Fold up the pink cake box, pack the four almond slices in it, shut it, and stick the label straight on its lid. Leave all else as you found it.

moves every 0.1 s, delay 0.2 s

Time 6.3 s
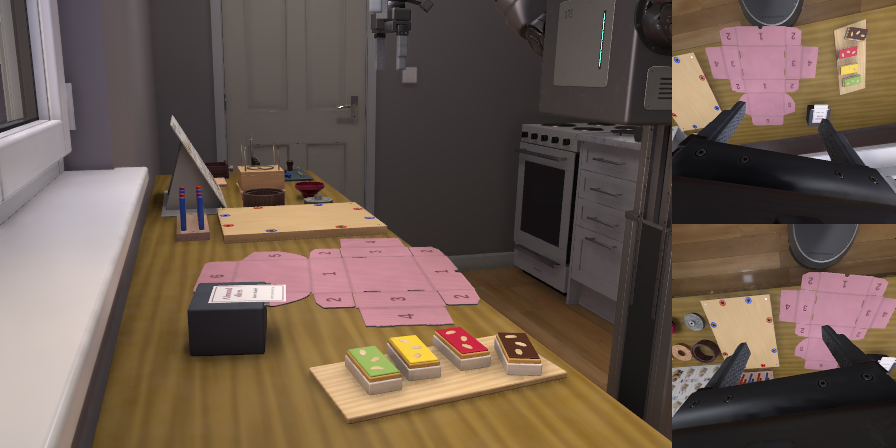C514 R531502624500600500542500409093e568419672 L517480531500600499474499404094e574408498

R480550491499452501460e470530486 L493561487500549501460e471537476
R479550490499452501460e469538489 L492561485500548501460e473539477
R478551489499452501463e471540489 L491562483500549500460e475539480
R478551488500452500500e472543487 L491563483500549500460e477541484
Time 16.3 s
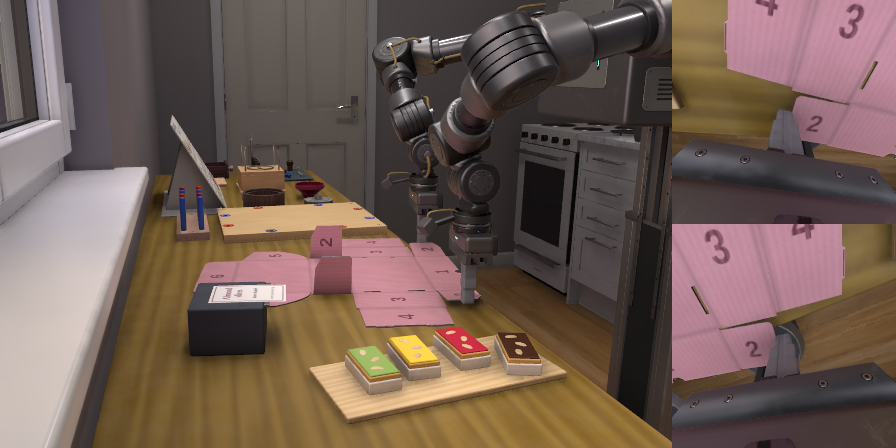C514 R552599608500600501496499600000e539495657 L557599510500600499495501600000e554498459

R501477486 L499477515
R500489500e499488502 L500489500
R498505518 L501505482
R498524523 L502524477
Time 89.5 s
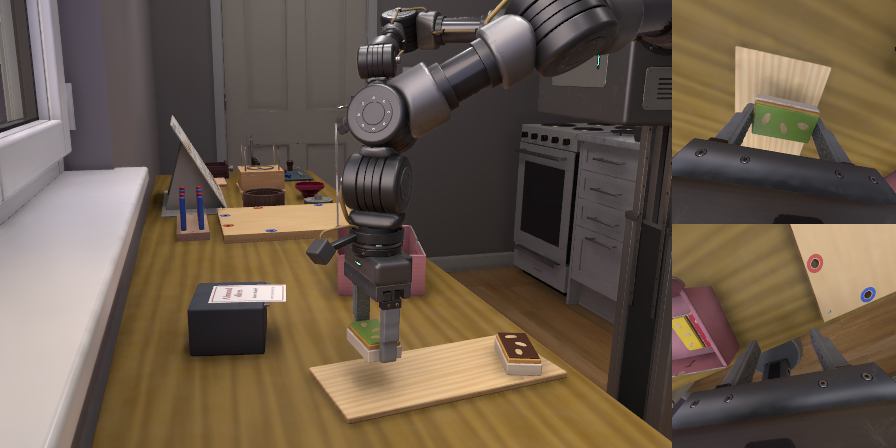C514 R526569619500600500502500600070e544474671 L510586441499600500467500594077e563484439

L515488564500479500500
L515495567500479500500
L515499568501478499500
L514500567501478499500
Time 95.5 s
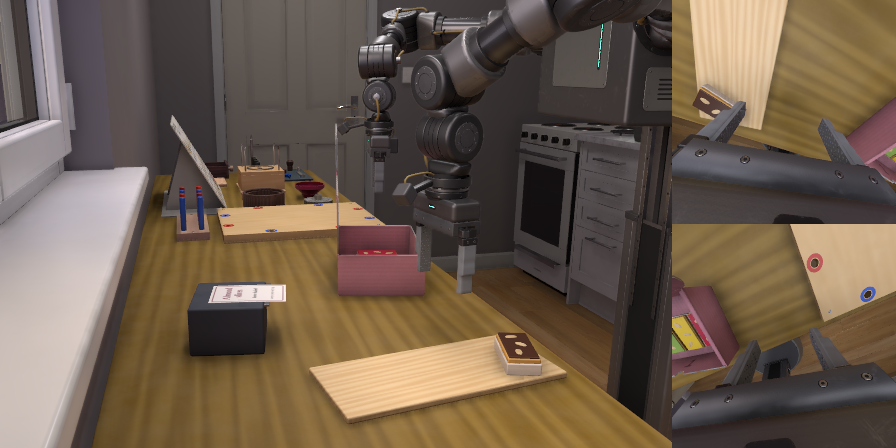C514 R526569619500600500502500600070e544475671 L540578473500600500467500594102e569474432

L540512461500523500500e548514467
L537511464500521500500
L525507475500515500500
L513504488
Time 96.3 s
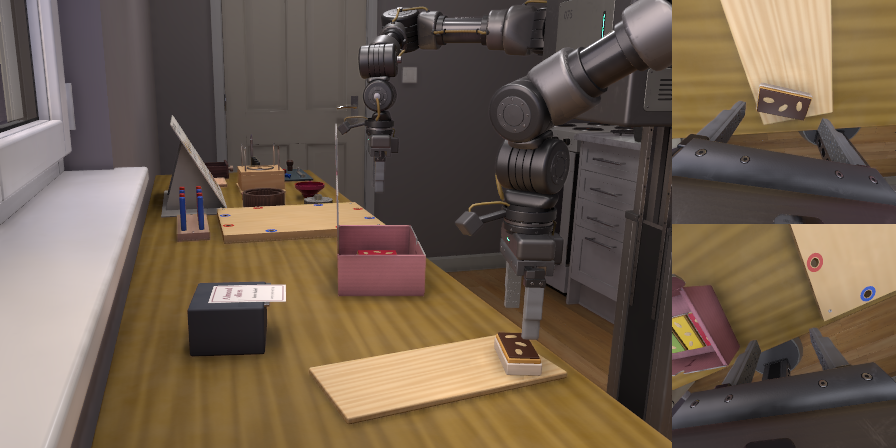C514 R526569619499600500502500600070e544474671 L561585451500600501509499600102e594480413

hold
hold
L500511499
L500522498
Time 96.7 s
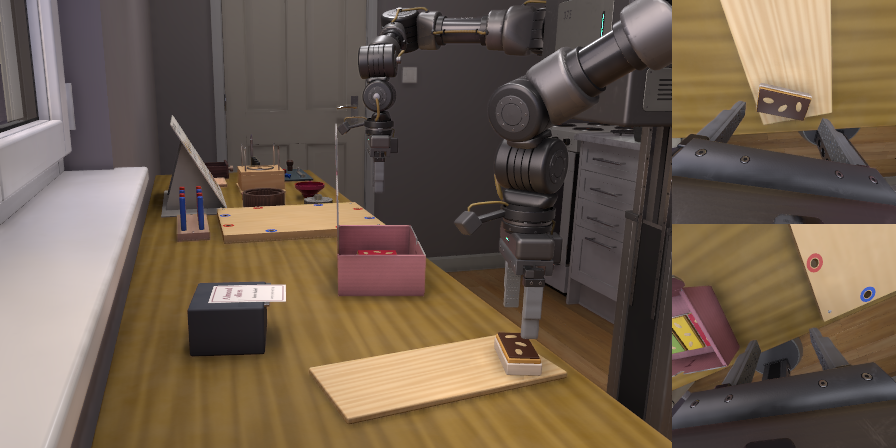C514 R526569619499600500502500600070e544474671 L561585451500600500508500600102e593480413

L501530497
L500530498500500500492
L500525499
L500519500
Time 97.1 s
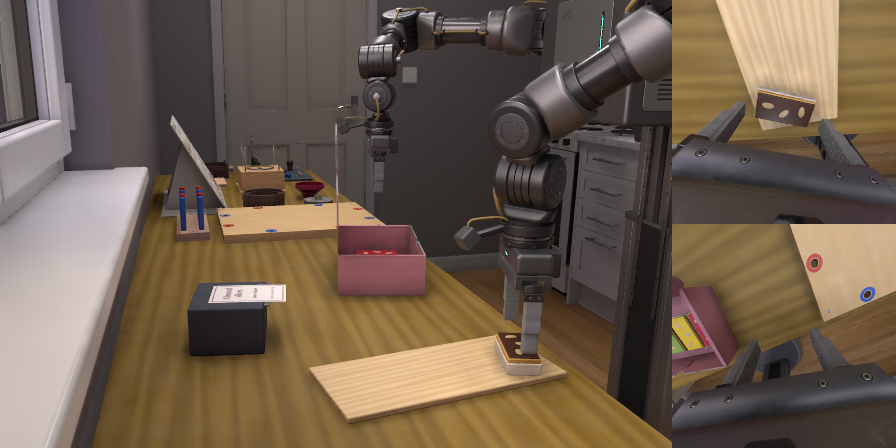C514 R526569619499600500502500600070e544474671 L561591451500600500508500600102e592484414

L501511501
hold
hold
L500499500500500501482
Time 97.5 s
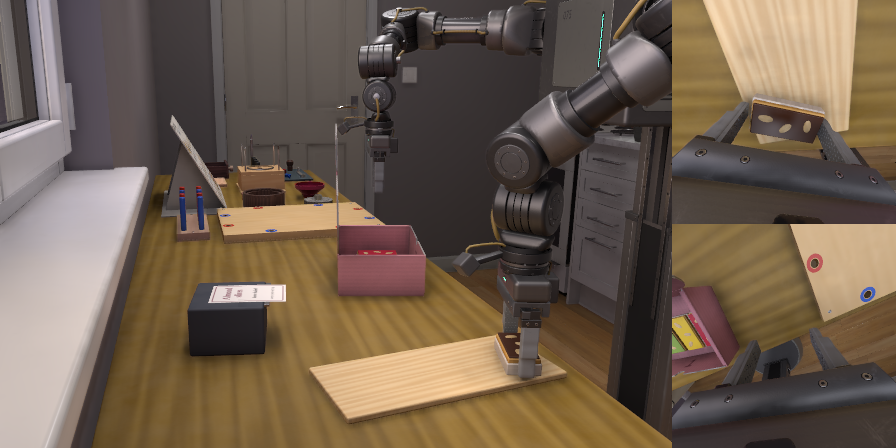C514 R526569619499600500502500600070e544474671 L561599451500600500508500600094e591489415

hold
hold
hold
hold
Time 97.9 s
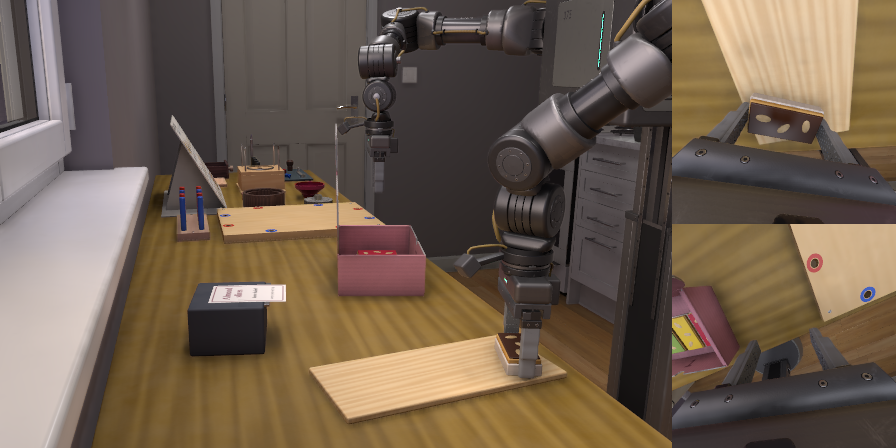C514 R526569619500600500502500600070e544474671 L561599451500600500508500600087e591489415

hold
hold
L500481500
L499463501500501500500
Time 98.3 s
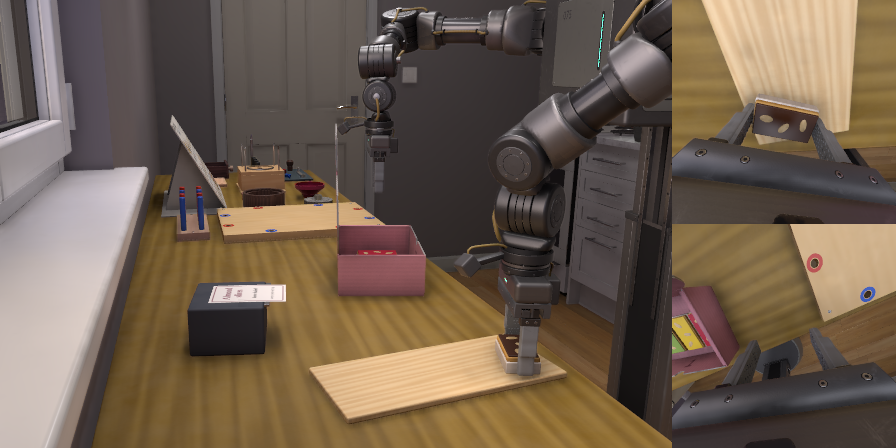C514 R526569619500600500502500600070e544474671 L561599451500600500508500600077e591489415

L495450504500506500500
L492451509500512499500
L484456516500518499500
L476464523500520499500
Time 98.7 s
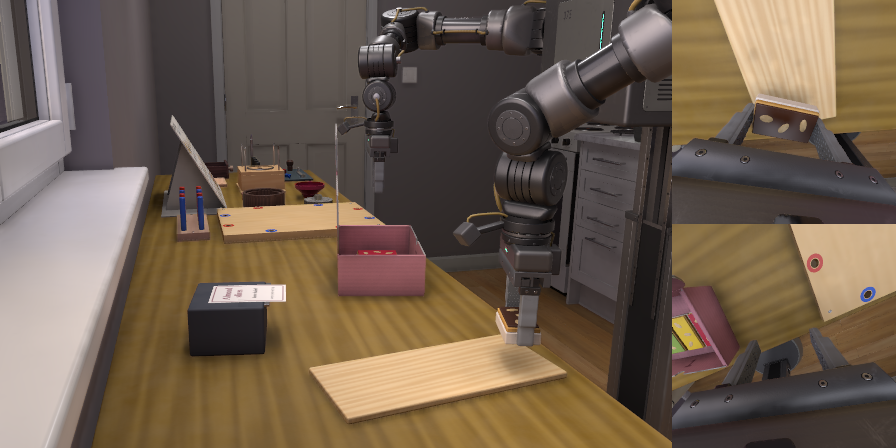C514 R526569619499600500502500600070e544474671 L560586451499600500512500599077e593483413

L469476531500522500500
L466486534499522500500
L465494536499522500500
L464498537500521500500e458495534
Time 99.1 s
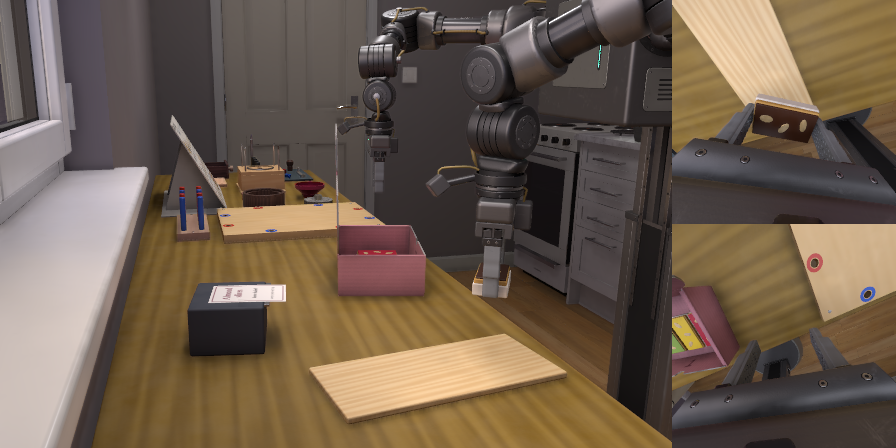C514 R526569619500600500502500600070e544474671 L551574460500600500537500593077e586476417

L464500537501521500500
L464500537500521500500
L466500538500522500500
L468500541500522501500
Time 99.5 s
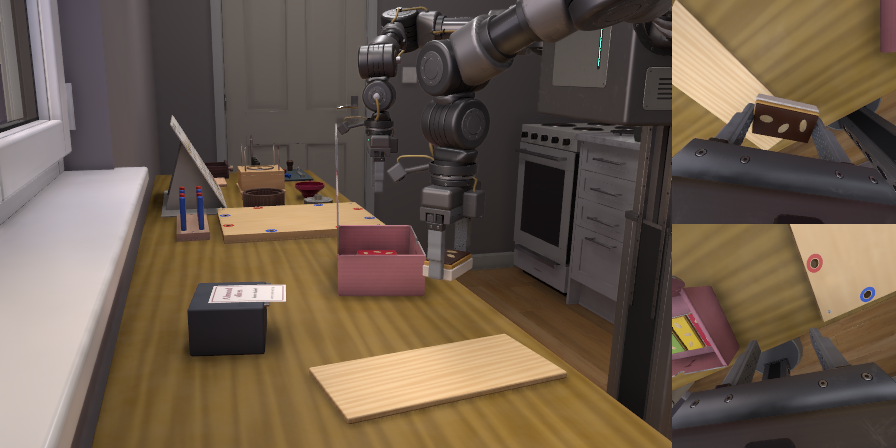C514 R526569619499600500502500600070e544474671 L538573474500600500561500579077e571474430

L472501543500522501500
L476501545500521500500
L481502548500521500500
L485502550500521500500e476498544
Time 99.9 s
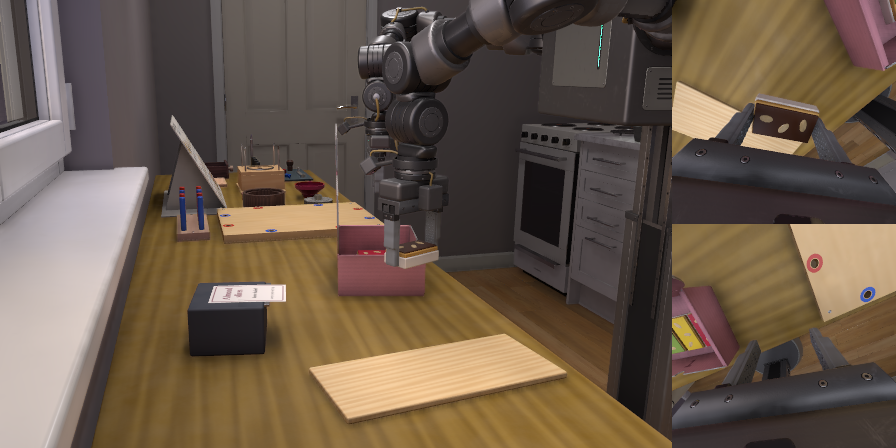C514 R526569619500600500502500600070e544474671 L527573490500600500581500558077e559474445

L490504551500522501500
L494503551500522501500
L497504551500522500500
L497503551500521500500
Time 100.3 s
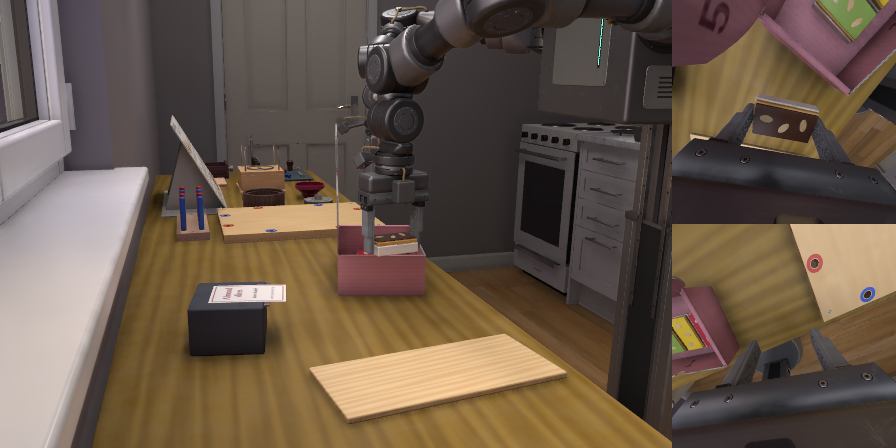C514 R526569619500600500502500600070e544474671 L522575508500600500594500534077e550474462

L498504551501521500500
L498504548501520500500
L499502533501513500500
L500501515500506500500
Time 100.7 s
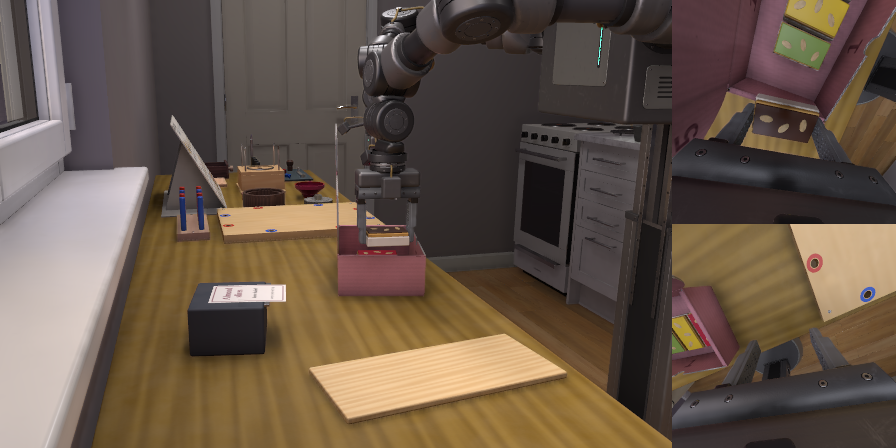C514 R526569619500600500502500600070e544474671 L522576525500600500599500510077e546476479

hold
hold
L500499499
hold
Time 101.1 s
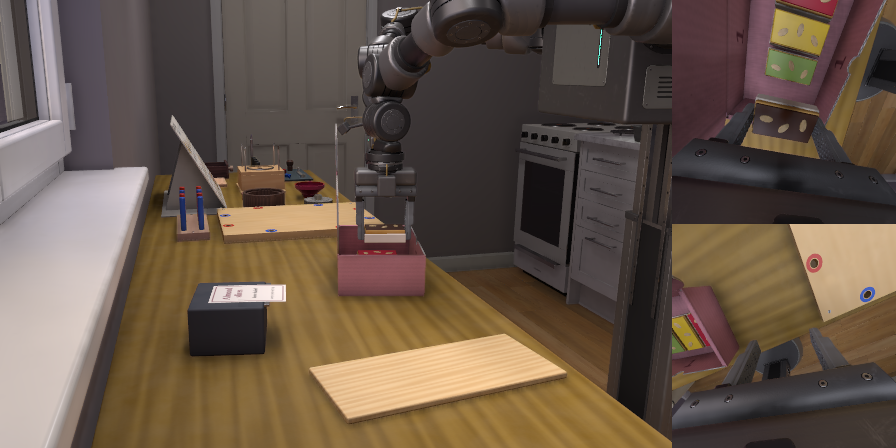C514 R526569620500600500502500600070e544474671 L522577534500600500600500498077e544476486

R500499500500499500500 L500502501
R499493496500493500500 L500518500
R498487490500486500500 L500536500
R496482486500481500500 L500549499
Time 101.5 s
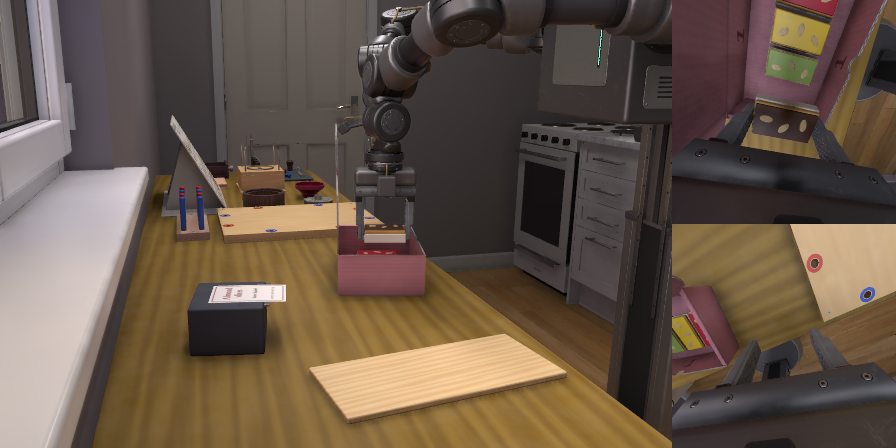C514 R526569619500600500501500600070e544474671 L522577534500600500600500498077e544476486

R496481486500480500500 L500549499
R496481487500480500500e496482486 L500541500
R497481488500480500500e496477483 L501531501
R497482488501480500500e496477483 L500518501
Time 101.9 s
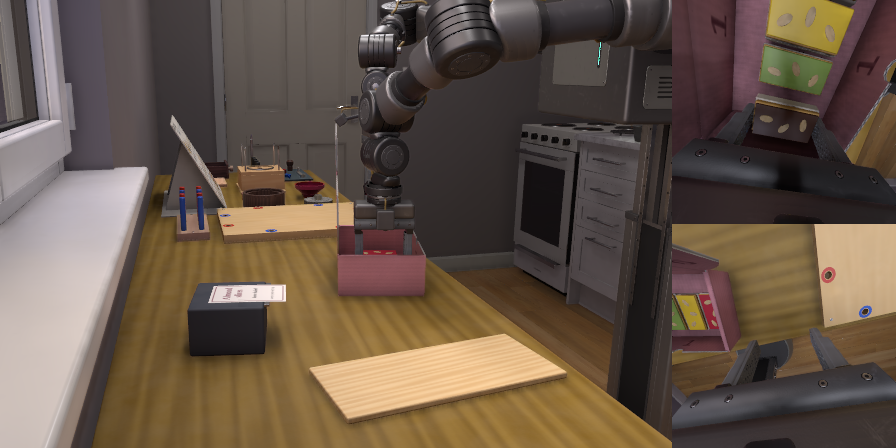C514 R525562615500600500478500597070e543470668 L521594534501600500600499498077e545487489

R496481487500480500500e498480487 L501509499500500501520
R496482486500480500500 L500503499
R495481486500480500500 L500497500
R495482486500480500500 L500473502
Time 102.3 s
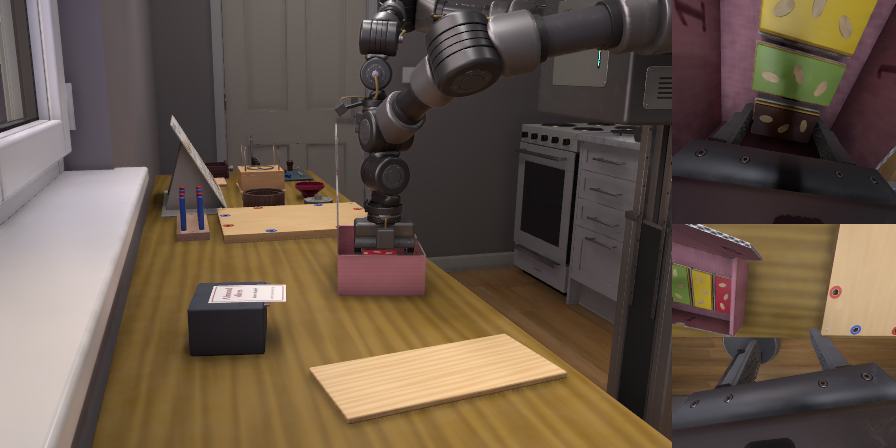C514 R523556610499600500453500588070e541462663 L522601534500600500600500498087e546494491

R494483486500480500500 L501448502500500500473
R492484486500480500500 L502430501e495447488
R491485486500480500500 L503428498e499444486
R488487486500480500500 L501429490
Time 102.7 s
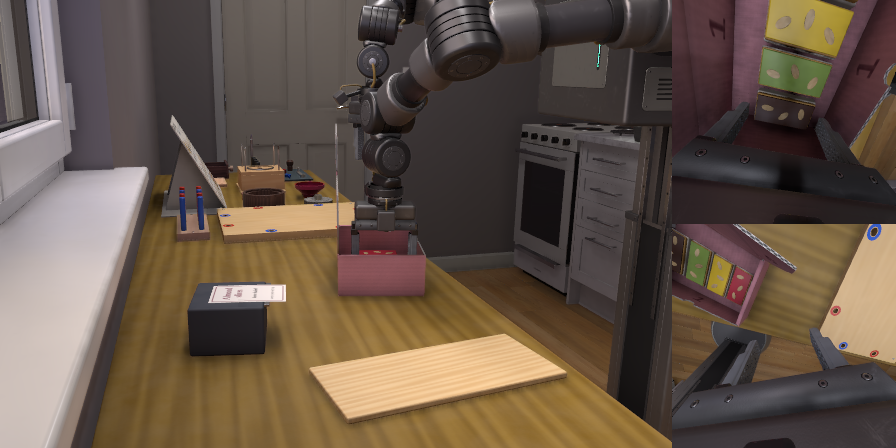C514 R521549605500600500432500573070e541457658 L522589534499600500600501498086e545488489

R486490486500480500500 L498432481
R483492486500480500500 L495435471
R483495486500480500500 L492440464
R482497487500480500500 L481447463
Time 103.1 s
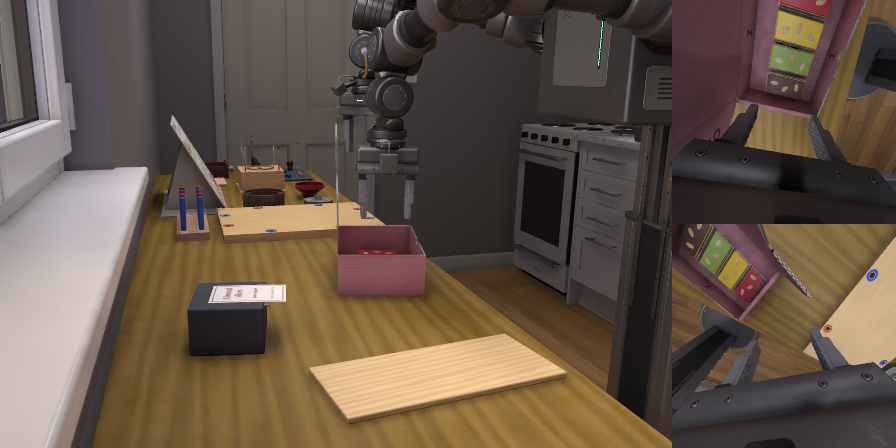C514 R516544600500600500415500553070e540453652 L521563530499600500600501498070e545468482

R481499488500480500500 L467458468
R479501490500480500500 L450477479
R479503492500480500500 L442496489
R479504492500480500500 L455505497
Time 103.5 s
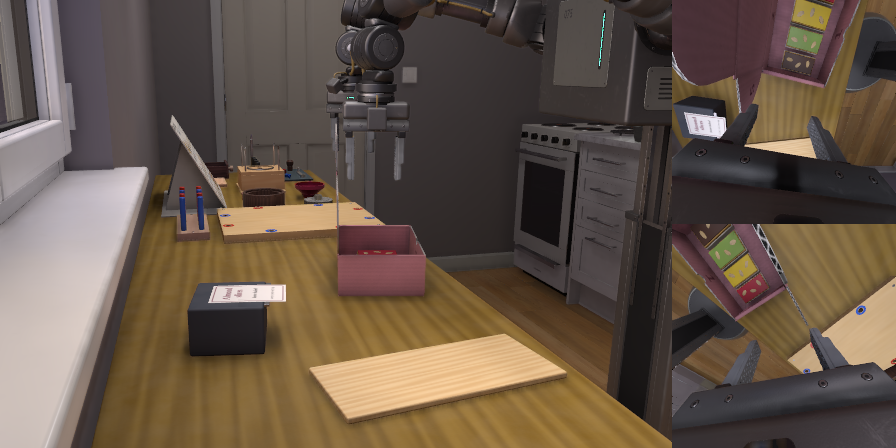C514 R509543595500600500404500529070e538452646 L513544517499600500600501498070e550454473

R481504493500481500500 L477505499
R488502494500487501500 L494501500
R495500496500494501500 L501500499
hold
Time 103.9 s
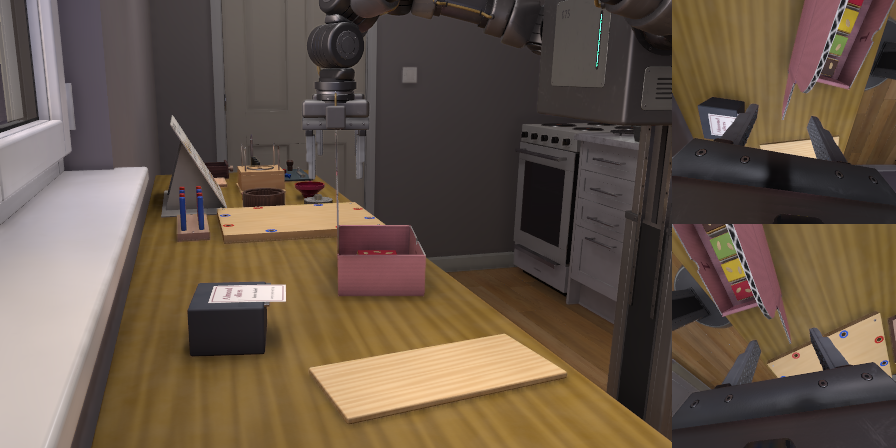C514 R501545593501600500400501505070e537452638 L498545516500600500600500498070e547456482

hold
hold
hold
hold
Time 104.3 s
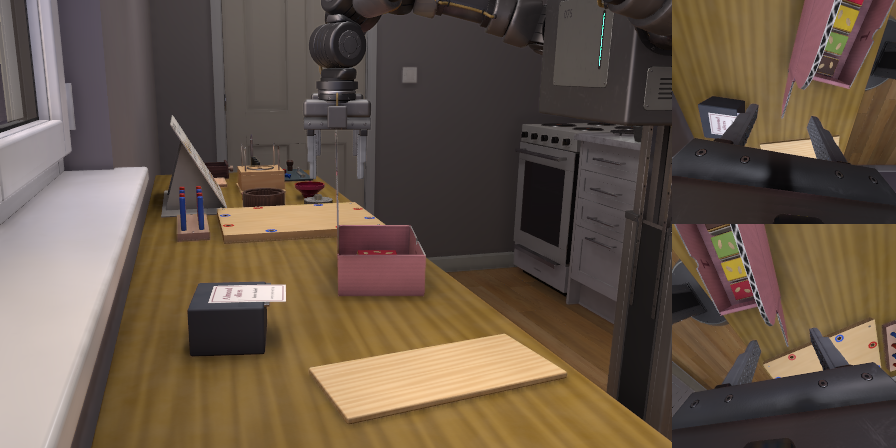C514 R501545592500600500400500502070e536452637 L499545516500600500600500498070e547456482

hold
hold
R501499500 L501500499
L501500499
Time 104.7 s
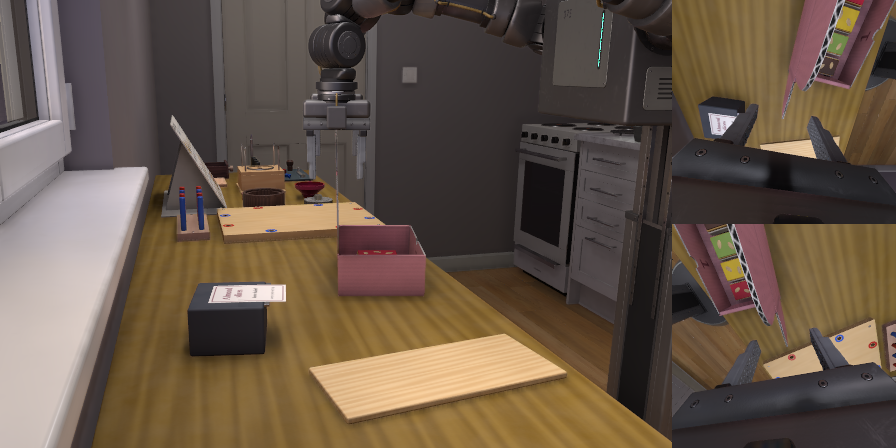C514 R501545592500600500400500502070e536452637 L499545516500600500600500498070e547456482

hold
hold
R501511501500500500460 L501511501500500500460
R500522502500500500460 L500522502500500500460
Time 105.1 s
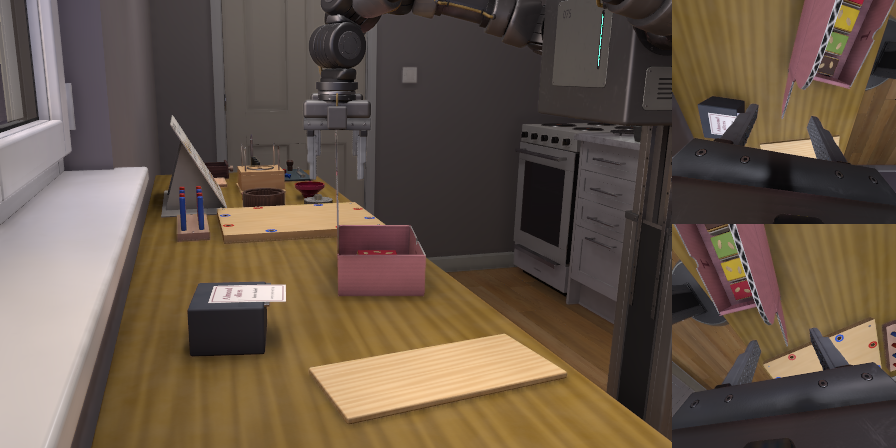C514 R501545592500600500400500502070e537452637 L499545516500600500600500498070e547456482

R500529502500500500460 L500529502500500500460
R499524501500500500460 L499523501500500500460
R501515500500501500463 L501514500500499500460
R503506500500503500500 L502505500500497500500
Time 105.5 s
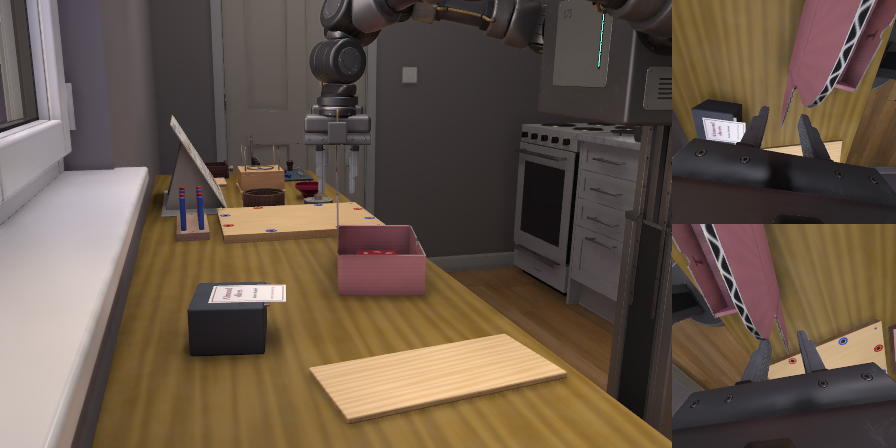C514 R501552592500600500400500502030e536456637 L499552516500600500600500498034e546460482

R505500500500509500500 L505500500500491500500
R508498500500517500500 L508499501500484500500
R511499499500525500500 L512500502500475500500
R515499497500532500500e500503505 L515500503500468500500
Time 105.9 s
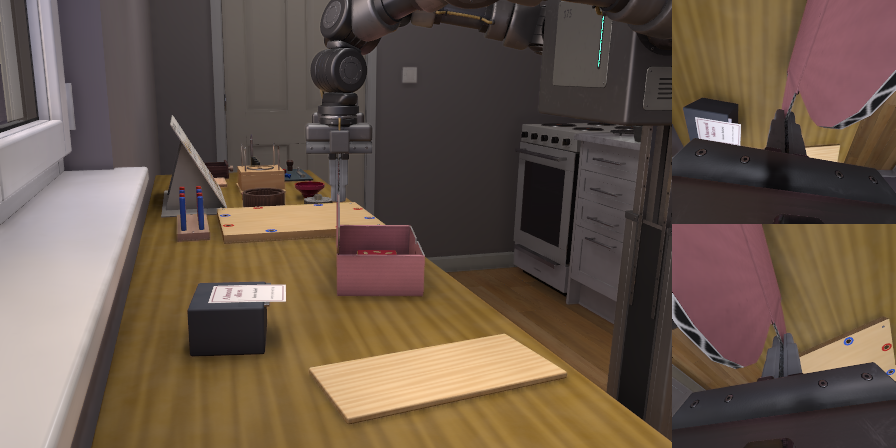C514 R502555592500600500400500509002e535459637 L500555516500600500600500505002e546463482

R517499494500536501500e500503505 L518500504500463500500
R519499492500539502500e500504505 L519500506500461501500e502504488
R519500491499540503500e499507504 L518501509501460503500e503499491
R518502490499541505500e499508502 L518502511501459504500e502499492
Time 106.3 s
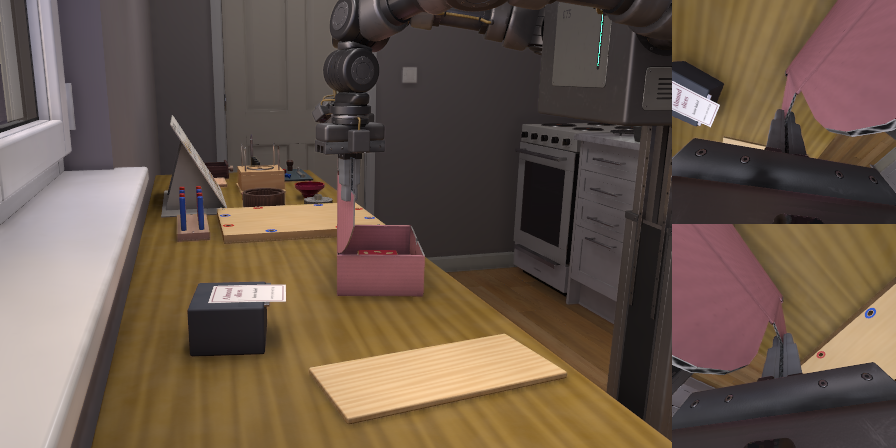C514 R507555591499600500412499548002e535460640 L505555517499600500590501544002e547464477

R516502488498541506500e499506498 L517502512502459505500e502502491
R516503487497541507500e499498493 L516503513503459506500e502502494
R515504485496540508500e499497490 L515504514504460507500e501500498
R514504485495539509500e499501488 L513505514505461508500e499502501
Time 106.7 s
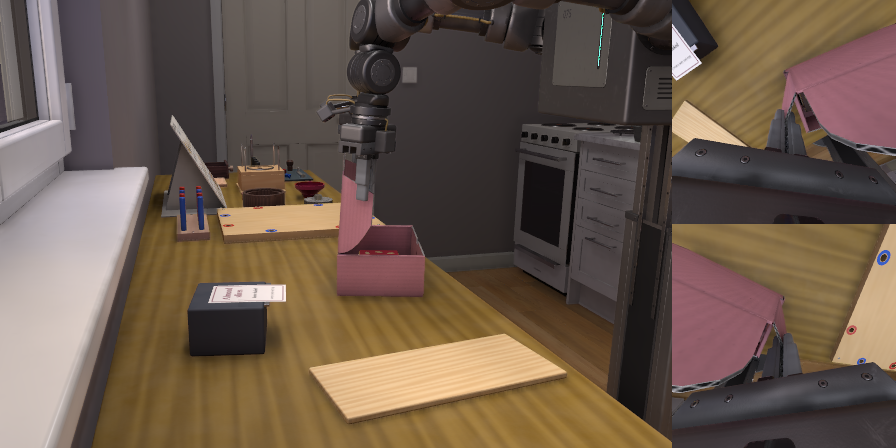C514 R513555587493600500447496585002e535463641 L512556521493600500556504583002e548465474

R513505486494536510500e498506487 L513506514506464510500
R512507488494532512500e498504484 L513507513506468512500
R512509491494523514500e499499479 L513509509505476513500
R513510494496515516500e499499475 L513510505504485515500
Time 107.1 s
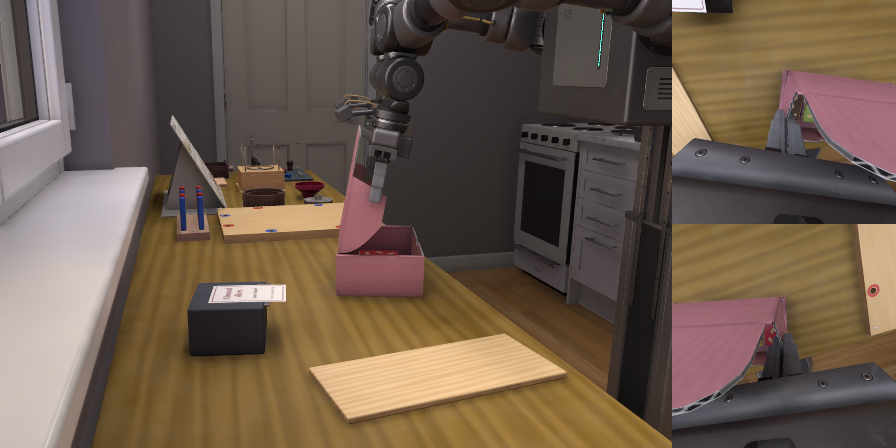C514 R518557582481598501494498600002e534463636 L517558526481598501510501599002e548466473

R515513498498506518500e499504471 L514512502502494517500
R516515500500501520500e501505457 L515514500500499520500
R516517502501498521500e504506442 L515517499498502520500e494513520
R514518502501498520500e509507428 L514517498498502520500e493509532
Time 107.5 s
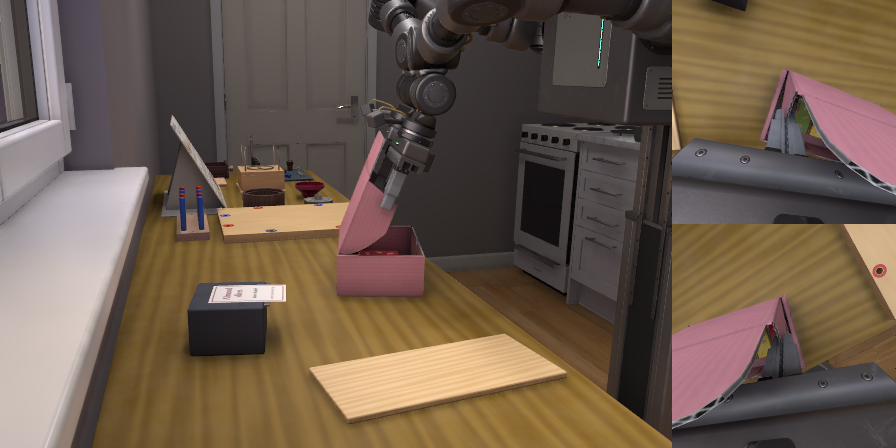C514 R523561579461592501511504599002e534464628 L522562528461592501493496600002e547470473

R511517501501498518500e514511425 L511515498498502517500e492508537
R509514501501498515500e520513427 L509513499498501515500e493511542
R505509501501499509500e515510452 L505508500e497506530
L502503500499500503500
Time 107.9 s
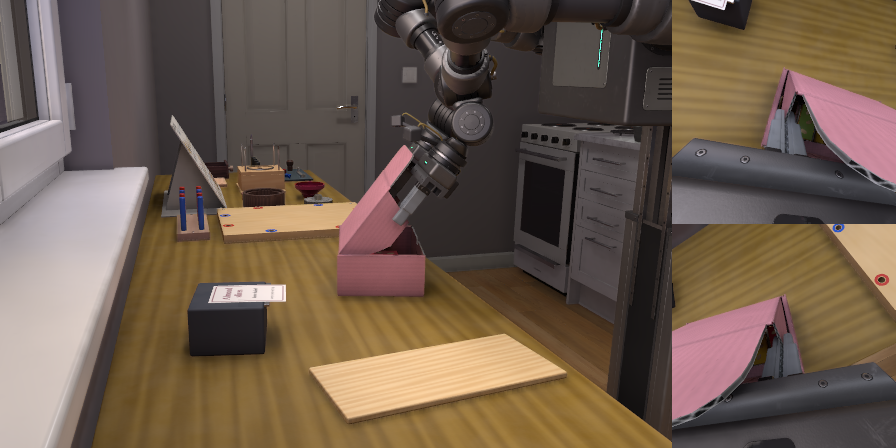C514 R528567580439579501507504600002e536466603 L527568527438579502497496600002e545475482

hold
hold
hold
hold
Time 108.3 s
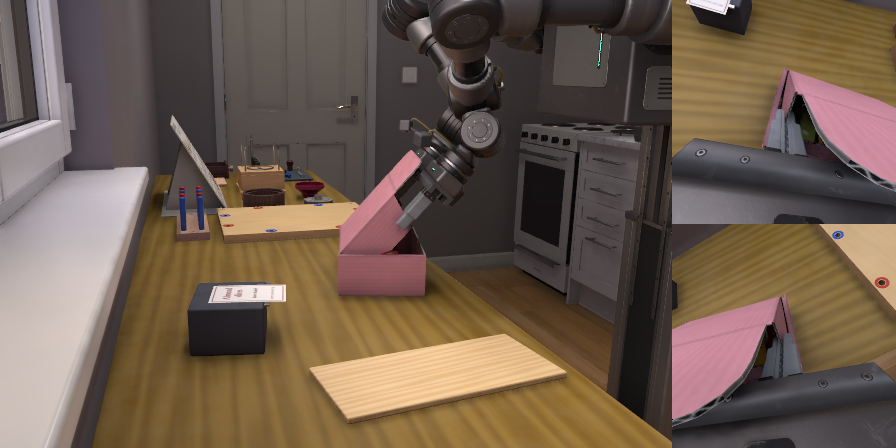C514 R529569580434576501506503600002e539468591 L528569527434575502498496600002e544476489

L499500500
hold
L498500500
hold
L499501500
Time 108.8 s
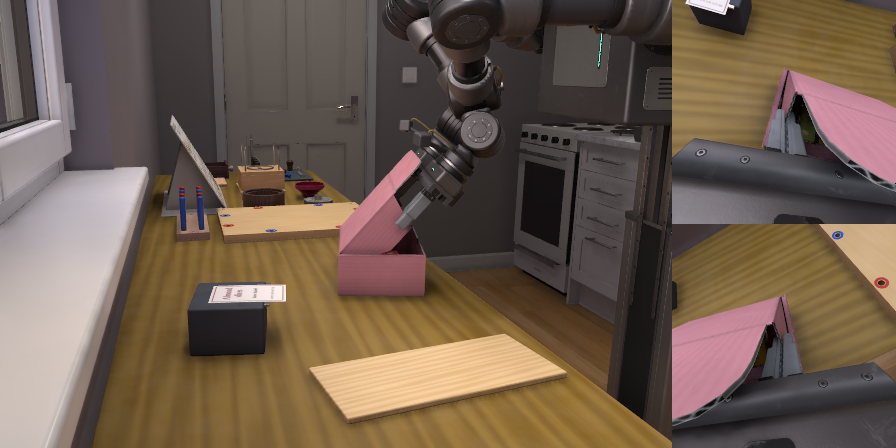C514 R529569580434576502506503600002e539468591 L527569527434575502498496600002e544476489

hold
hold
R500501501499500500520
hold
hold
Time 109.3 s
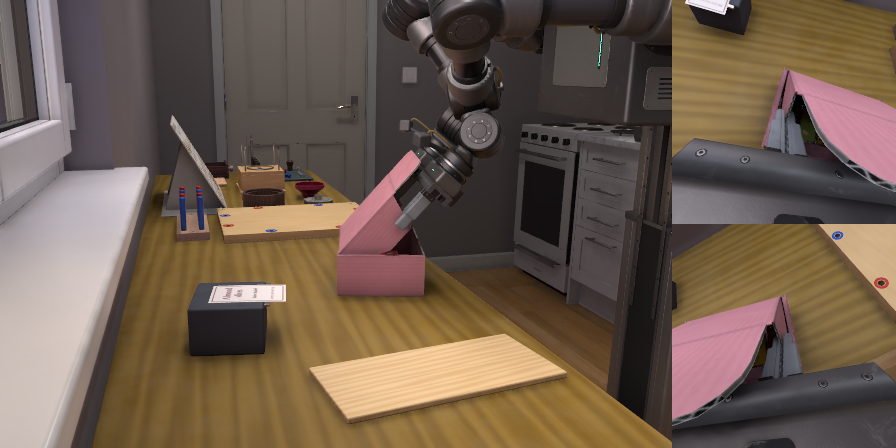C514 R529569580434575502506503600002e540468591 L527569527434575502498496600002e544477489

hold
hold
L500500500500500501500
R506493499501500496500
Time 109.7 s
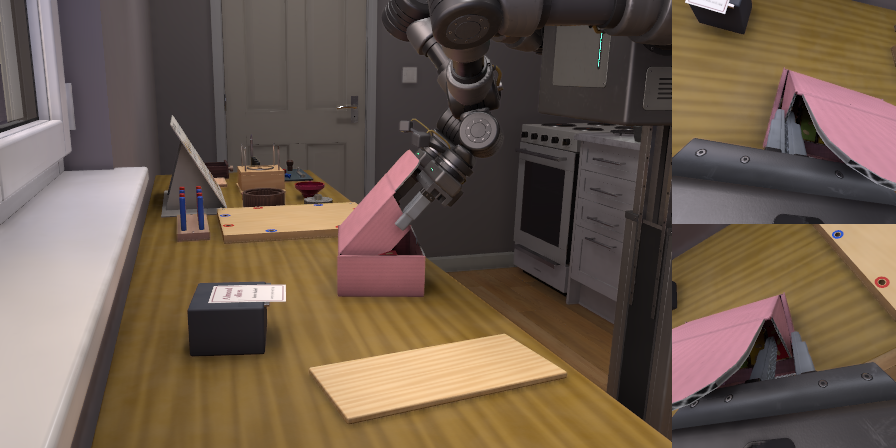C514 R529569580434576501506503600022e539469591 L527569528435576501498496600002e544476489

R518481497503499489500
R524475506503498484500
R520481523502498482500
R506483532497506486500
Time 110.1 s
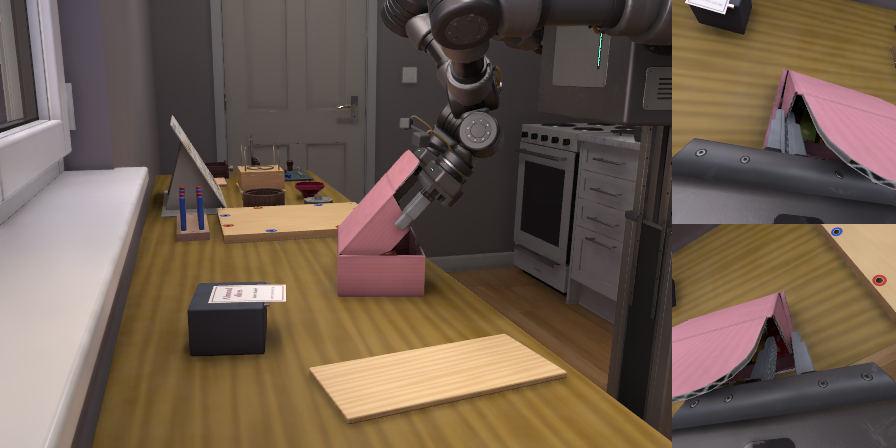C514 R531566580438579502506502600022e539465594 L527569528435576501498497600002e544476489

R489477526490518492500
R478467514484528498500
R474463506482533501500
R474462504482534502500e509469534
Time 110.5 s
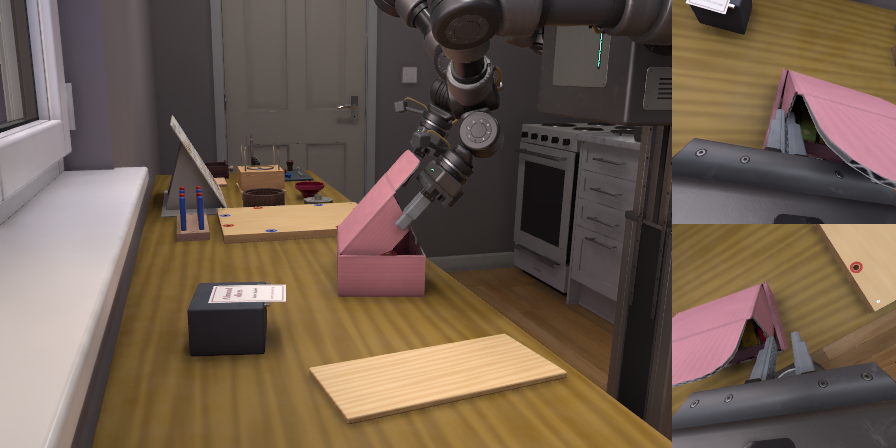C514 R535559588453588503513504599022e536454615 L527569528435576501498497600002e544476489

R473462504482535502500e511469531
R474463500481534502540e512471523
R476465491481534502540
R482471478482533501540
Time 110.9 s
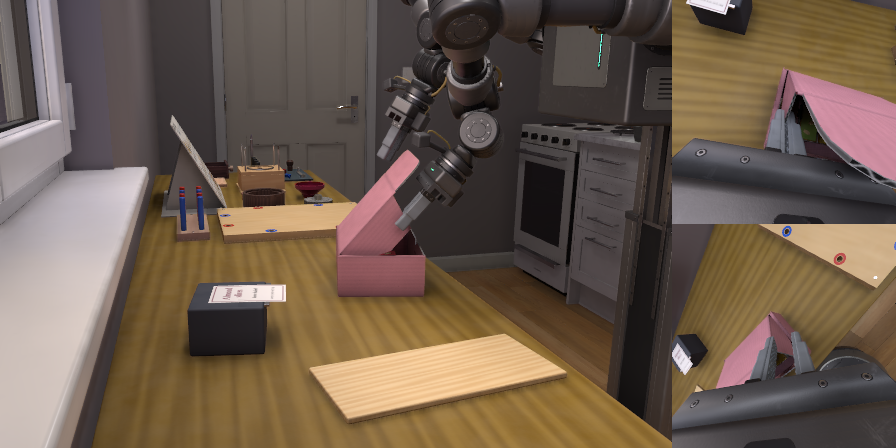C514 R525545590452588503553526581022e539442629 L527569527435576501498497600002e544476490

R490479465482534501540
R498487457482533502540
R503494454481533502540
R505498454483529502540e504502456
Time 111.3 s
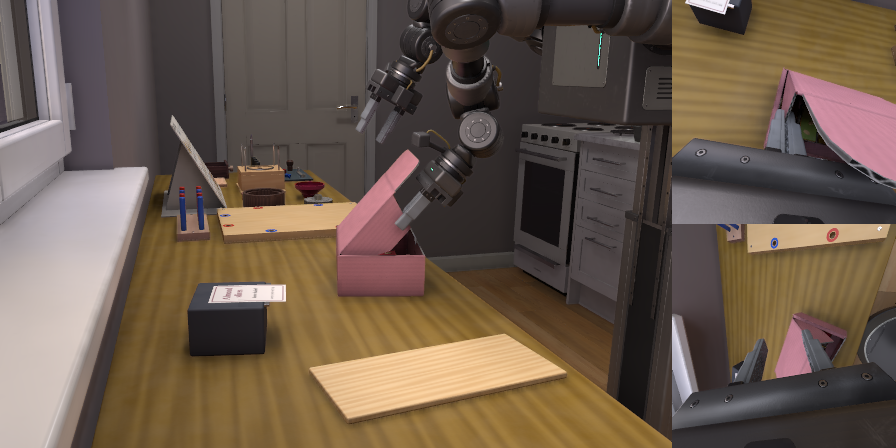C514 R518533584452587503580543542056e543435628 L527569528435576501498497600002e544476489

R506500455488521501540e506503456
R509503461493512501538e506504459
R513508471
R513510484 L500500500500500500520
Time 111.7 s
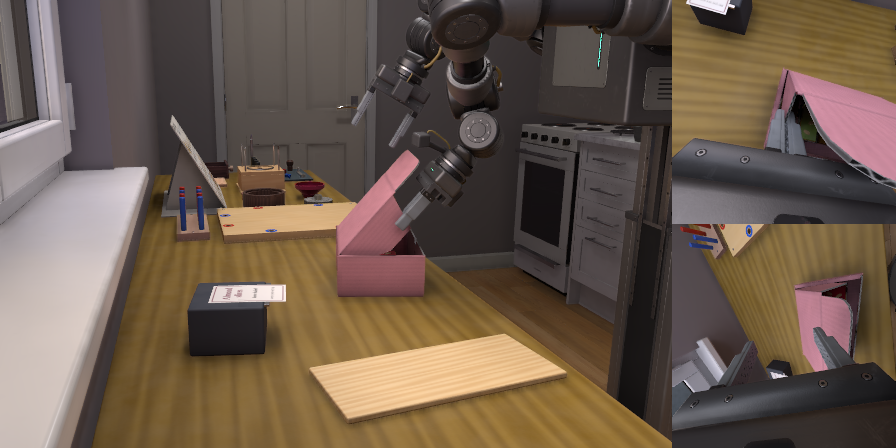C514 R519532567450587503587550501086e544435612 L527569527435576501498497600002e544476489

R507507494
hold
hold
L505493499500502497500
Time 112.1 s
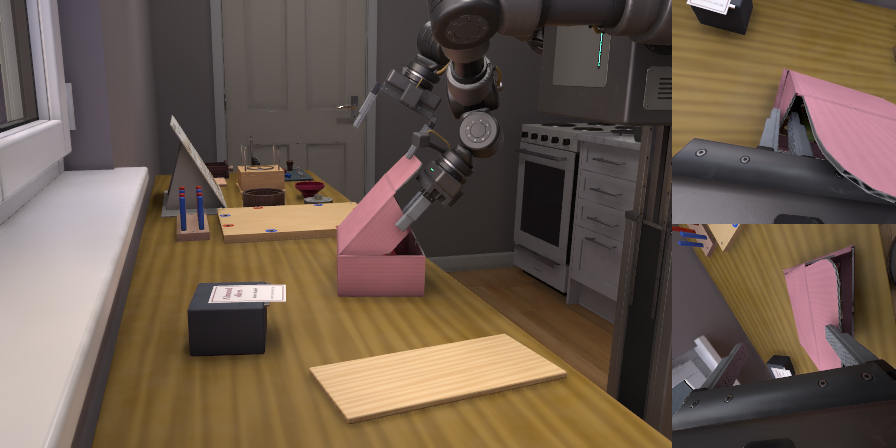C514 R522534559450586503586550496109e544437603 L527569527435576501498497600013e544476489

R500500500 L515481496498505489500
L519474485497507484500
L515480471498505482500
L506492460505496483500
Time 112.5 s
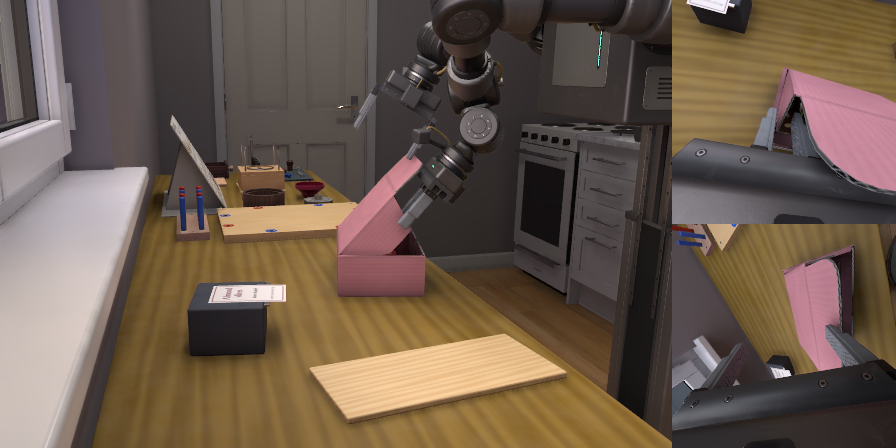C514 R522535559450587502586550496109e544437603 L529567527438579502500498600022e544473486

L498501458515483484500
L493506461523472485500
L490508465525466484500e539514430
L486512473525464483540e532517449
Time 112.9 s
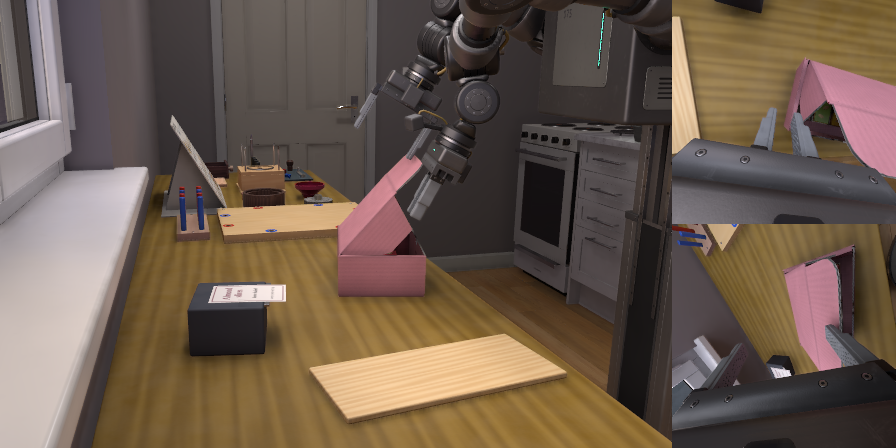C514 R522535559450586502586550496109e544437603 L532562515457590504495493600022e551467460

L482517488523464482540e517519474
L480521504521464481540
L480521518519464480540
L481520526518464478540
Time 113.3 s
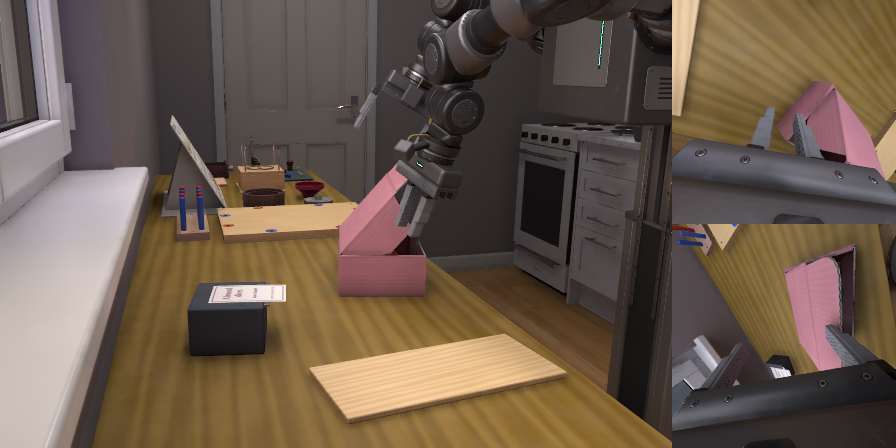C514 R522535559450586503586550496109e544437603 L527566504473595517449471581034e563473440

L483518528516465477530
L483518528515465475500
L484518529513465474500
L486517525510471479500
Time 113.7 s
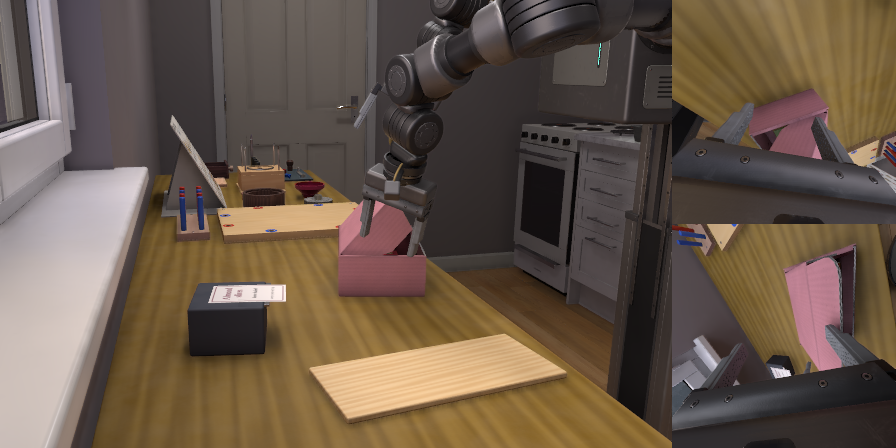C514 R522535559450587502586550496109e544437603 L520574512489595530412476542089e559483445

L492515520505484488500
L498512511
R501500500 L501510505
L501508501
